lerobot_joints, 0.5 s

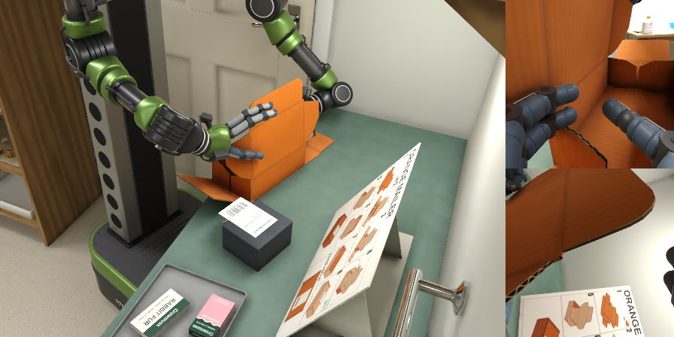R joints 9 -5 96 48 -87 -69, 502 -70 219, 41 91 -5, 21 -4 98, 126, tips 0 -75 146, 12 74 147, -12 74 147. L joints 22 17 31 55 -113 -57, 441 129 83, 37 -93 -4, -92 -36 -14, 20, tips 0 20 145, 12 -18 146, -12 -18 147. Torso joints 745. Base. Camera 1133 -834 908, -51 59 -62, 75 67 2
{"right_j1.pos": 8.8, "right_j2.pos": -4.6, "right_j3.pos": 95.7, "right_j4.pos": 47.7, "right_j5.pos": -86.8, "right_j6.pos": -69.5, "right_grip.pos": 100, "right_thumb_x.pos": 0.0, "right_thumb_y.pos": -75.3, "right_thumb_z.pos": 145.7, "right_index_x.pos": 11.5, "right_index_y.pos": 73.7, "right_index_z.pos": 146.7, "right_middle_x.pos": -11.5, "right_middle_y.pos": 73.7, "right_middle_z.pos": 146.7, "left_j1.pos": 22.4, "left_j2.pos": 16.9, "left_j3.pos": 30.8, "left_j4.pos": 55.0, "left_j5.pos": -113.3, "left_j6.pos": -57.0, "left_grip.pos": 16, "left_thumb_x.pos": 0.0, "left_thumb_y.pos": 19.7, "left_thumb_z.pos": 145.4, "left_index_x.pos": 11.5, "left_index_y.pos": -17.8, "left_index_z.pos": 146.4, "left_middle_x.pos": -11.5, "left_middle_y.pos": -18.0, "left_middle_z.pos": 146.5, "t1.pos": 745.1, "forward.pos": 0.0, "left.pos": 0.0, "turn_left.pos": 0.0}

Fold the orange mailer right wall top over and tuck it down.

{"right_j1.pos": 8.5, "right_j2.pos": -4.2, "right_j3.pos": 95.2, "right_j4.pos": 47.7, "right_j5.pos": -86.7, "right_j6.pos": -69.2, "right_grip.pos": 100, "right_thumb_x.pos": 0.0, "right_thumb_y.pos": -75.7, "right_thumb_z.pos": 145.6, "right_index_x.pos": 11.5, "right_index_y.pos": 73.6, "right_index_z.pos": 146.8, "right_middle_x.pos": -11.5, "right_middle_y.pos": 73.6, "right_middle_z.pos": 146.8, "left_j1.pos": 22.4, "left_j2.pos": 18.6, "left_j3.pos": 26.4, "left_j4.pos": 54.3, "left_j5.pos": -112.0, "left_j6.pos": -58.4, "left_grip.pos": 16, "left_thumb_x.pos": 0.0, "left_thumb_y.pos": 18.7, "left_thumb_z.pos": 145.4, "left_index_x.pos": 11.5, "left_index_y.pos": -17.9, "left_index_z.pos": 146.3, "left_middle_x.pos": -11.5, "left_middle_y.pos": -18.2, "left_middle_z.pos": 146.7, "t1.pos": 743.7, "forward.pos": 0.2, "left.pos": 0.1, "turn_left.pos": 0.0}
